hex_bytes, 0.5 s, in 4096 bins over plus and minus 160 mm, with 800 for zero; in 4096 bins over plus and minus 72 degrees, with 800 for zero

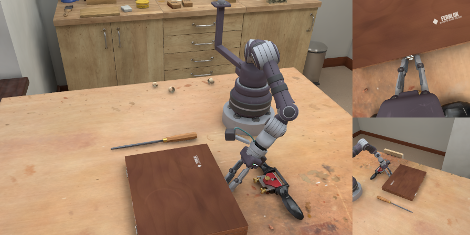R 141 628 622, -51 85 -12, -24 0 97, 17. Camera 648, 0 56 83, 100 0 0

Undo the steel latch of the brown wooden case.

80F7FC7AC804529803FFD
